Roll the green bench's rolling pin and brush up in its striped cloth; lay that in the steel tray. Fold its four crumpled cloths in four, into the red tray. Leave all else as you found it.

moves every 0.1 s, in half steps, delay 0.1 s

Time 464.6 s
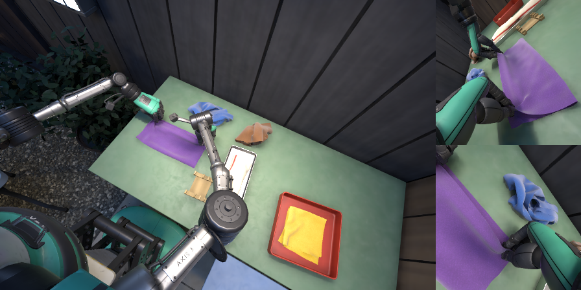C564 R491692346493593464519537591000t516546625i526552626m504549626r487547622l472549609e508614261 L439692375510600500408509537000t512457625i518449626m503449627r487453621l473451609e362629324

R502508503498500501500 L501506504
L501502502
R500500500
L500500500
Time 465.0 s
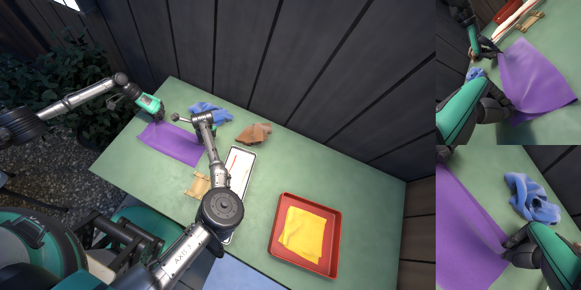C564 R492693347492592463519538591000t516546625i526552626m504549626r487547622l472549609e506614263 L440693376510600500408509537000t512457625i518449626m503449627r487453621l473451609e364629324

hold
hold
R502500503 L497500499
R503500505t501515493i495488495m501497497r500504500l499503500 L496500501t505480493i502511496m501505496r500497501l499497501
R503500508t500499498i496500498m500507499r500510500l499510501 L492500503t504497498i502501499m501494499r500489501l499492501
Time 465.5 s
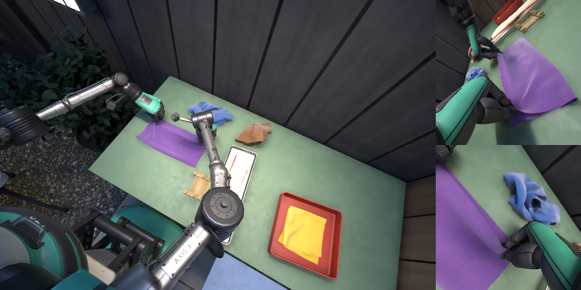C564 R492693347493593463519538591000t516546625i526552626m504549626r487547622l472549609e506614263 L440693376509600500408509537000t512457625i518449626m503449627r487453621l473451609e364629324

R503498508t499485500i496511499m500513500r500520502l499517501 L492498506t503511499i502489500m501491497r500486500l499486501
Rt500481501i497513500m500511500r500513500l501515500 Lt502514499i501487499m501489499l500485500
Rt500481500i498513499m500512500r501508499 Lt502515499i501486499m501490499r500492500l501491499
R500500500t500492500i499506500m500506500r500503499 L499500498t500508500i501494500m500495500r500495500l501495499
